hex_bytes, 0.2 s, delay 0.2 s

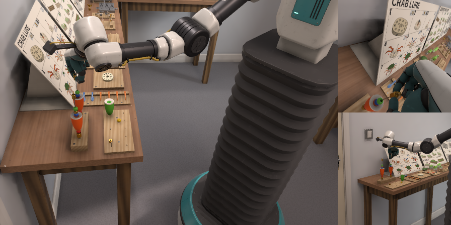R -244 509 764, 0 100 0, -59 0 81, 1, tips 17 34 106, 19 57 108, 6 44 73, -10 40 65, -21 39 59. Base. Camera 691, 6 62 78, 100 -10 0

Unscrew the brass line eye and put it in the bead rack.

80980E8047FF7F62FEFFF7FE7EF8147FB80680D8018017DE8017FF7F08078077F1800800800
